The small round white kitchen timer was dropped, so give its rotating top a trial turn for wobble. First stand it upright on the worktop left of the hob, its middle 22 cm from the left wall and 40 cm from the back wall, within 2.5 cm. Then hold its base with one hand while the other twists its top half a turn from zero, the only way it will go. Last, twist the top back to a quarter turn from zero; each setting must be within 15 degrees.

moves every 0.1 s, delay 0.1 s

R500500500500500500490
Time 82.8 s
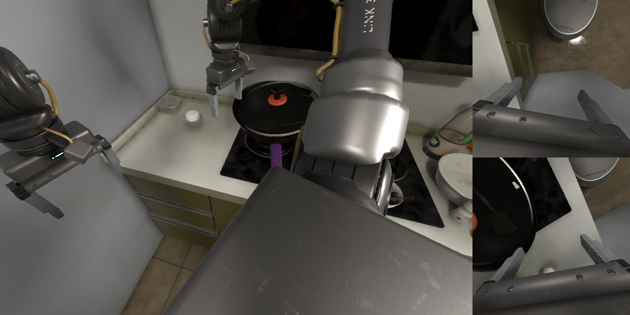C548 R494579377500600500443500418110e550491356 L429578300500600500443500418110e423485237

R498500502501494501500
R494500507502485503500
R489500514504474504500
R484500521506466505500
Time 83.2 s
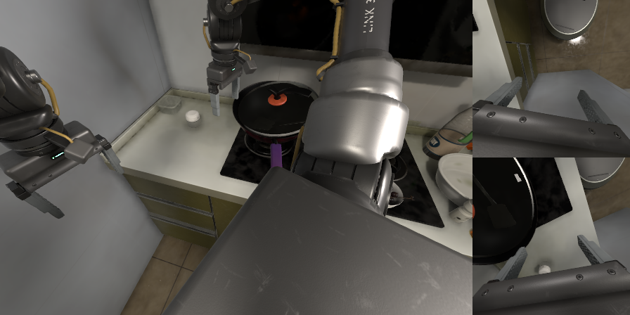C548 R492579379497600502454500411100e550491356 L429578300500600500443500418110e423485237

R480500526508461505500
R479501527509460505500
R479503527511460505500
R479505526512460504500
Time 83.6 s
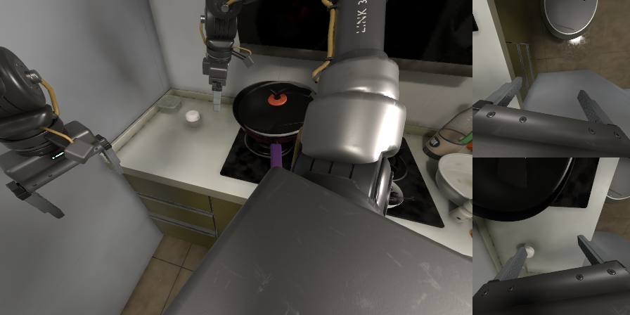C548 R485580389488599508505509401100e548492357 L429578300500600500443500418110e423485237

R480507526513460503500
R480509525513460502500
R480512525515461502500
R481514524516461501500
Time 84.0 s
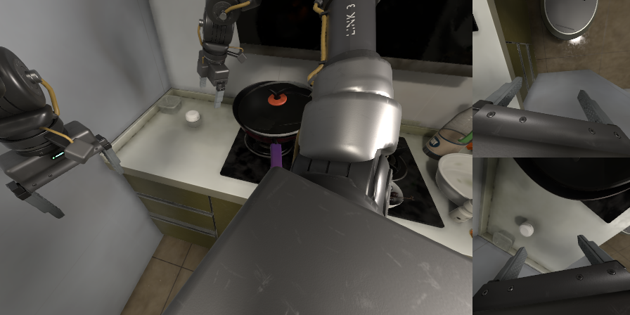C548 R476583400478596516555526421100e545494359 L429578300500600500443500418110e423485237

R482516523517462500500
R483518522518462499500
R484519521519463499500
R484521520519463498500
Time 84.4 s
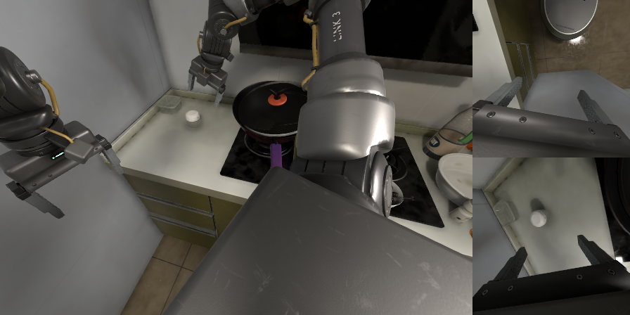C548 R469589409468592523586539466100e541498363 L429578300500600500443500418110e423485237

R485523519520463497500
R486524518521464497500
R487524516523465497500
R488525516524466496500
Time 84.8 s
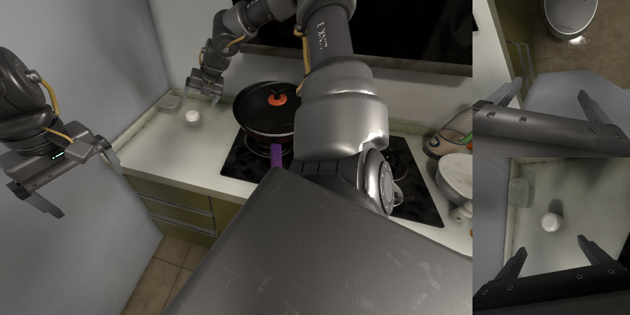C548 R463598417458586529590536523100e537504366 L429578300500600500443500418110e423485237

R488526515523466494500
R488527514521466490500
R490524512518470489500
R492517508515476491500
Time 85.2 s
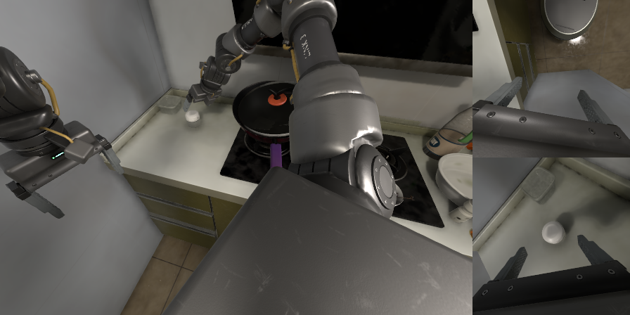C548 R458609423452581533571513569100e531510370 L429578300500600500443500418110e423485237

R496509504510485494500
R499503501
R500500500501498500500
hold
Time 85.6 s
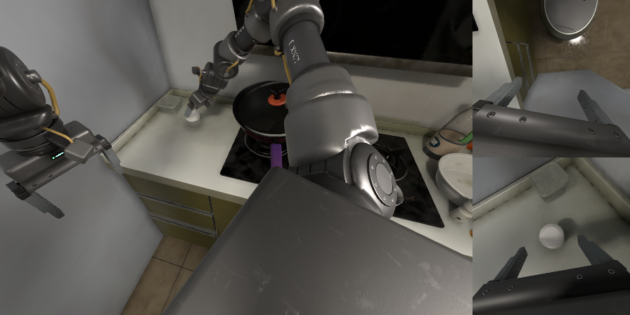C548 R457612424452581534557500582100e525513370 L429578300500600500443500418110e423485237

hold
R495508503500500500486
R490516507
R486522510
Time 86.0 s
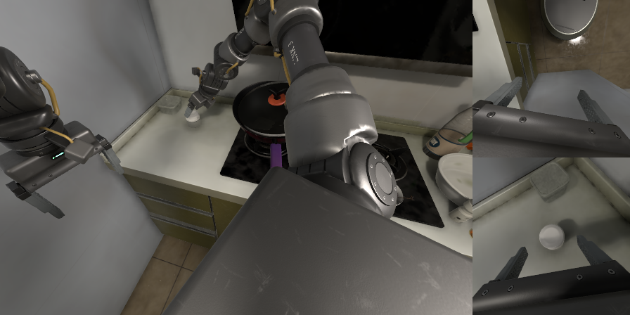C548 R456614425451581533557500582090e525514371 L429578300500600500443500418110e423485237

R486523511
R488519508
R492512505
R496505502
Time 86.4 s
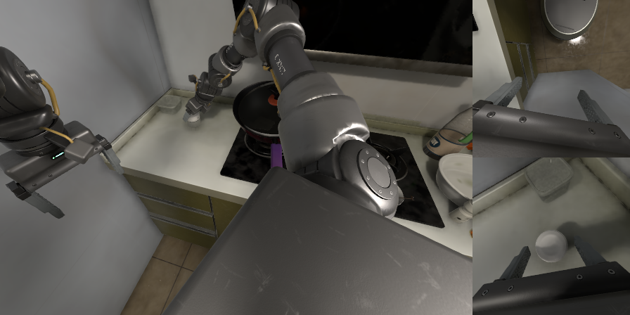C548 R451623429452581533557500582086e518522373 L429578300500600500443500418110e423485237

hold
hold
R500500500500500500460
R500500500500500500460
R500499499500500500460
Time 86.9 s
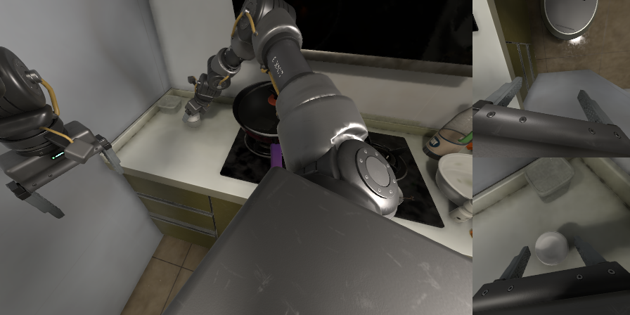C548 R450624429452581533557500582086e516524373 L429578300500600500443500418110e423485237

R500499499500500500460
R500499500500500500460
R500500500500500500490
R500500500500500500490
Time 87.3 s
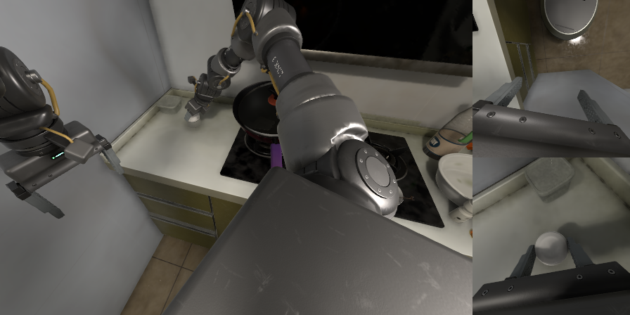C548 R450623429452581533557500582061e516524373 L429578300500600500443500418110e423485237

R500500499500500500490
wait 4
R500491499
R499482496
R493476482e507480495
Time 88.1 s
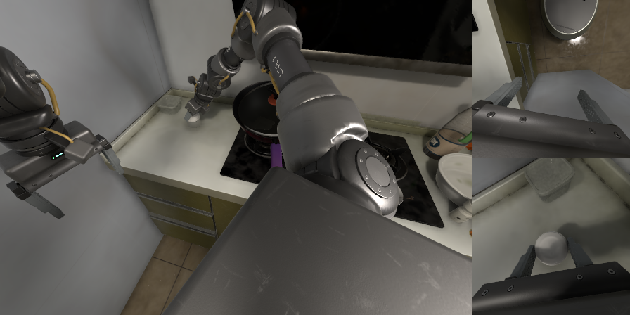C548 R450623429452581533557500582061e517523373 L429578300500600500443500418110e423485237

R487478466e505478493
R482485455e503483494
R481493451e499489496
R481499450e497496498
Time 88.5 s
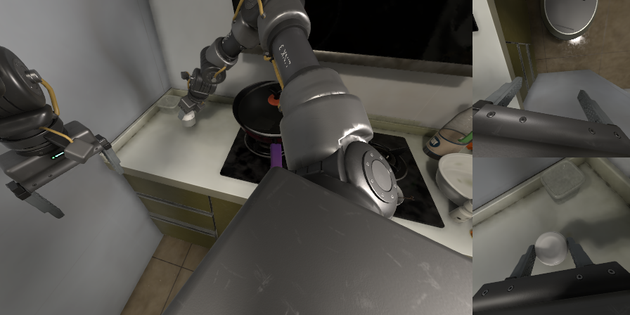C548 R446615418452581534557500582061e519515371 L429578300500600500443500418110e423485237

R481500450e493498498 L500500500
R481503450e487499497
R482505452500500500500e485504499
R486513462e484511501
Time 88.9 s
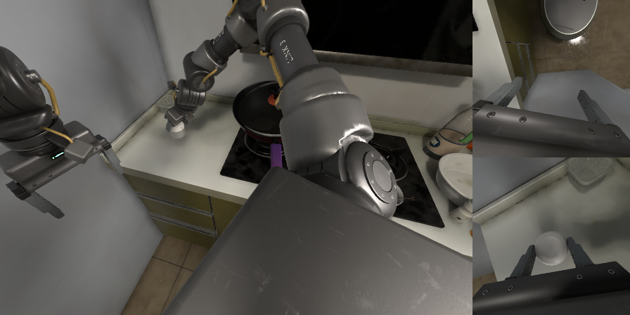C548 R438615398452581534557500582061e516514369 L429578300500600500443500418110e423485237

R491519475
R496520489
R499515496500500500525
R500507500
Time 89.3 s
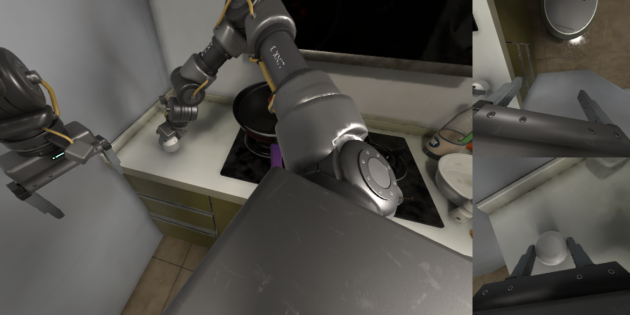C548 R434622387452581534557500582061e510518370 L429578300500600500443500418110e423485237

hold
hold
hold
hold
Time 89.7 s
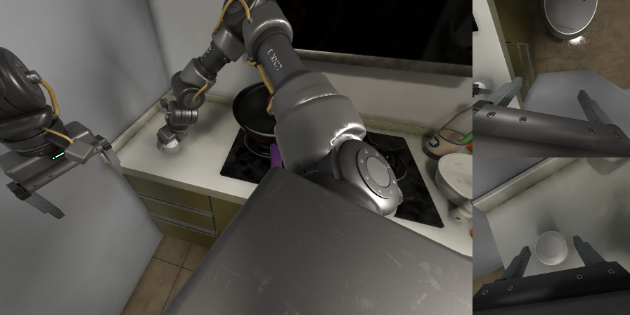C548 R434624387452581534557500582086e509520370 L429578300500600500443500418110e423485237

hold
R500500499
hold
hold
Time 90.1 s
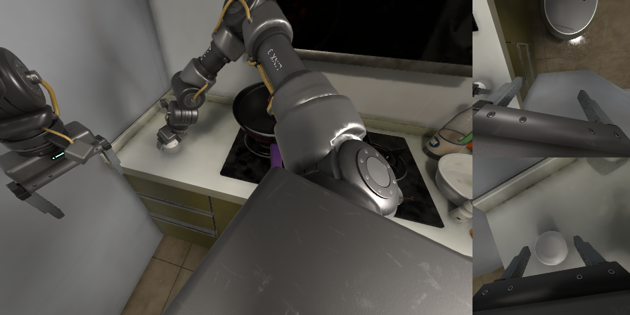C548 R434624387452581534557500582086e509520370 L429578300500600500443500418110e423485237

hold
R501501500495493492500
R501501499491485484500e493496496
R500500499490481482500e491499497
R501501498492483484460
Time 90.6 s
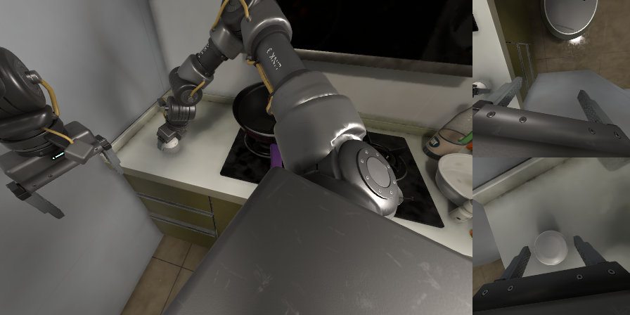C548 R434624387458587525549499587086e508518369 L429578300500600500443500418110e423485237

R501500499495489491460
R500500499498495496460
R500499500500499499460
R500499500500500500460
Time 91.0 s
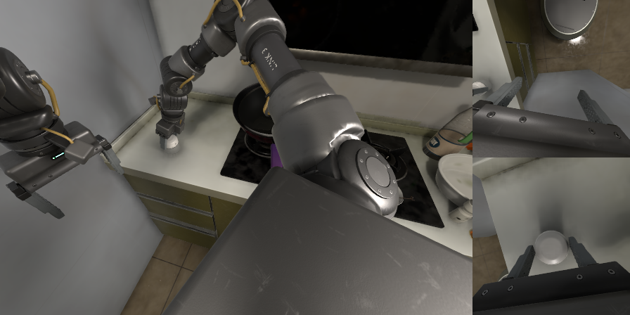C548 R435624387468594511534500594062e504518368 L429578300500600500443500418110e423485237

R500500500500500500490
R500500500500500500490
R500500500500500500490
hold
hold
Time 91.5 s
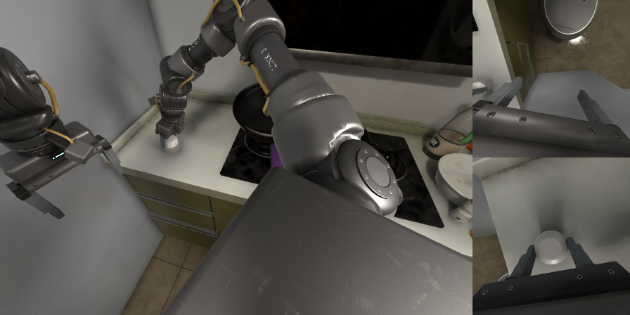C548 R434624387468594511534500594061e504518368 L429578300500600500443500418110e423485237

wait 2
R500497500 L500504507505494498490
R500494500 L500510515510487495500
R500488500499495502500 L499518526515480491500
R501484499498490504500 L499523534518476487500
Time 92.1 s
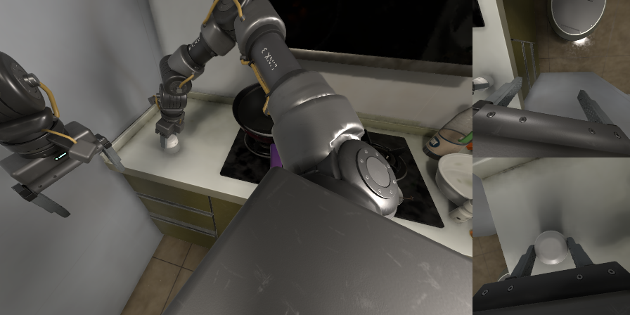C548 R434623387468594511534500594061e504518368 L429580303502600506450507414105e419487236

R503482499496484507500 L499526539520474485500
R503483498496481509500 L500525540520474483500
R503485496496479510500 L500525540519475481500
R502485492496478510500 L499524540518476479500
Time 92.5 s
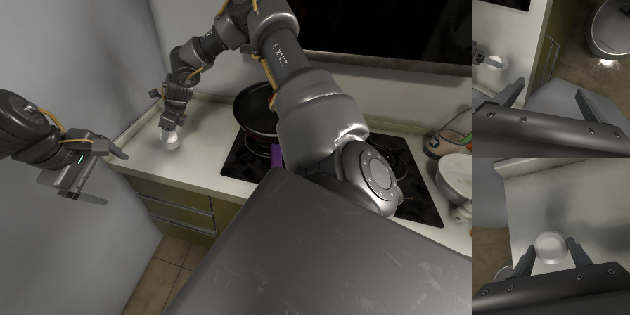C548 R435617387459591500515506599061e513516370 L429590317515593533484535408100e403501236

R502488489497478511500 L498524539517477477500
R503491488498479511500 L498524539516478475500
R503494487498480511500e519512506 L499524538515480474500
R503495486498479512500 L501523539515481473500
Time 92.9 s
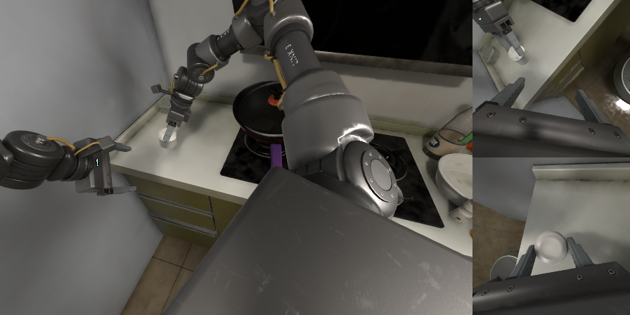C548 R436613383449584483484510598061e522518372 L428599333526576559527553420100e390524236

R503498485499479512500 L501522538514483472500
R503499484500480513500 L502522538514485470500
R502500484501480513500 L505522537514487469500
R503501485501481513500 L507521535513488469500
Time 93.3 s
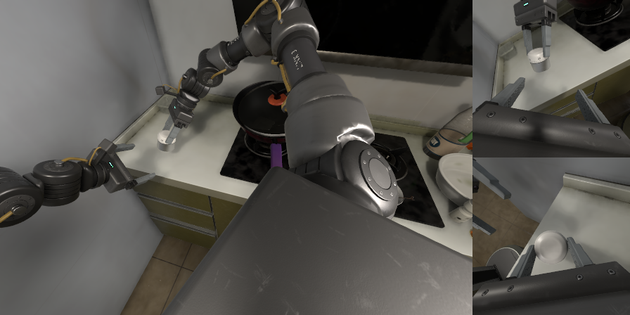C548 R437611377443575467456506589061e527523374 L429608348535552578564548440100e385552236

R502501488501484512500 L508516527511491473500
R502500492501488509500 L506511518509494479500
R501499496501493505500 L504504509506497488500
hold
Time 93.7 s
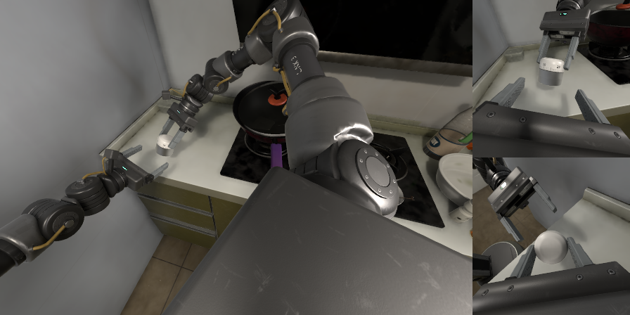C548 R438612372441566454437496577061e528528375 L431615359538526589585528455100e392577238

hold
hold
hold
L505502509500500500486
